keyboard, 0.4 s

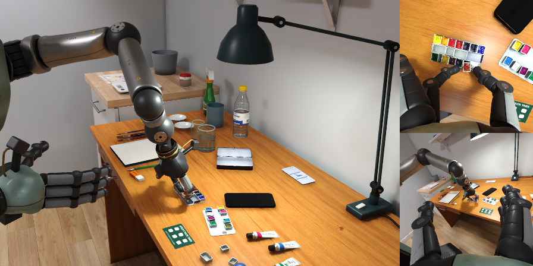R -228 317 611, 48 7 88, 85 23 -48, 126, tips 0 -75 145, 23 74 147, 0 74 147, -23 74 147. L -40 587 976, 26 93 26, 59 6 -81, 25, tips 0 22 145, 23 -102 129, 0 -20 147, -23 -103 129. Camera 1375, 0 38 92, 100 -1 0

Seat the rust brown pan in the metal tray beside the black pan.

L> f4 w1 l1
